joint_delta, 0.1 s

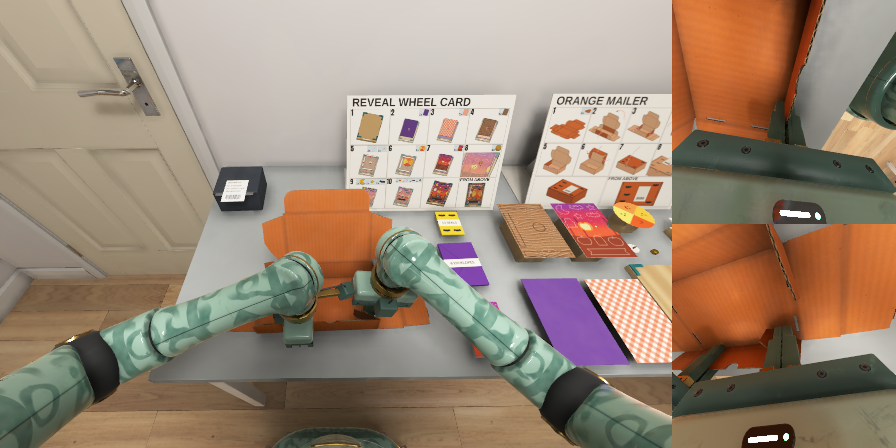R joints 28 18 -45 110 81 -129 99, 374 -70 32, -1 17 -99, 3 -98 -17, 0. L joints 39 21 -67 111 82 -127 29, 340 64 17, 0 0 -100, -100 -4 0, 2. Torso joints 311. Base. Head 0 51. Camera 152 0 591, 63 0 -78, 0 -100 0

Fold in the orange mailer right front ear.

R503487478519506479546505 L497499500494495506492499 B500500500
